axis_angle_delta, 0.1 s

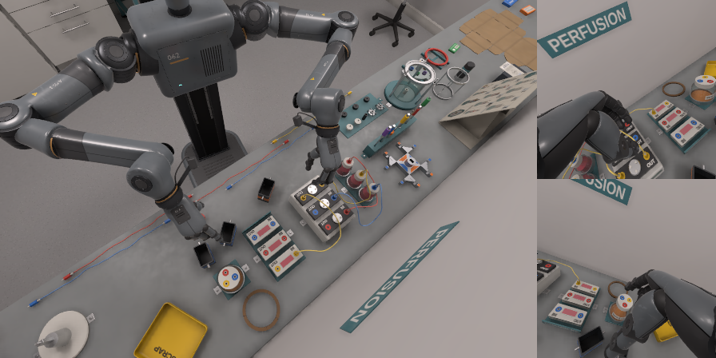R 603 -174 1077, 1 25 -97, 100 -1 1, 69, tips 17 -11 122, 29 103 125, 6 45 80, -13 40 67. L 600 173 1070, 0 -26 -97, -100 -1 1, 32, tips 17 -23 124, 26 -71 125, 6 -71 124, -13 -40 66. Base. Camera 809 -139 1780, -33 23 -92, 46 89 6

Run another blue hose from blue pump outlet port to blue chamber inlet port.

right position: 0.0 0.0 0.0; gripper: 7.1; thumb: 0.0 -0.2 0.0; index: 0.0 0.2 -0.1; middle: 0.0 -0.2 -0.6; ring: 0.0 0.0 0.0
left position: 0.0 0.0 0.0; gripper: 3.2; thumb: 0.0 0.0 0.1; index: 0.0 0.0 0.0; middle: 0.0 0.0 0.0; ring: 0.0 0.0 0.0
